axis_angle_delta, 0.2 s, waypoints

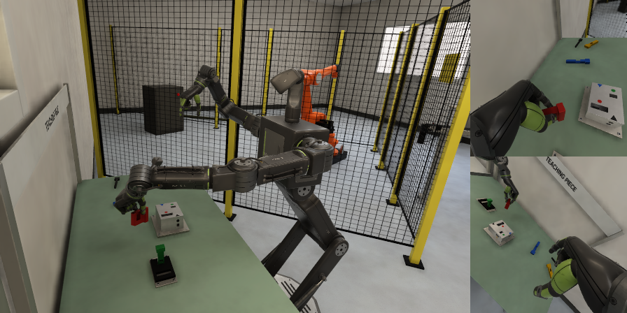R 373 -349 411, 3 1 -100, 95 30 3, 55, tips 15 -1 124, 16 94 125, 6 44 74, -10 40 66, -22 39 60. L 651 64 160, -30 -25 -92, -72 69 5, 3, tips 15 -32 124, 16 -56 125, 6 -45 63, -10 -42 56, -22 -41 51. Base. Camera 690 973 680, -37 -87 -33, -92 38 5

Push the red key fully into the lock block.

right position: 2.4 2.0 -2.0; rotation: 0.29 -0.62 0.73 8.6; thumb: 0.0 0.0 0.0; index: 0.0 0.0 0.0; middle: 0.0 0.0 0.0; ring: 0.0 0.0 0.1; little: 0.0 0.0 0.0
left position: -1.3 -3.4 1.0; rotation: -0.68 0.65 0.34 13.1; gripper: 0.0; thumb: 0.5 -3.9 -2.0; index: 0.8 3.7 -2.3; middle: 0.0 0.0 0.0; ring: 0.0 0.0 0.0; little: 0.0 0.0 0.0
base: 0.0 0.0 0.0
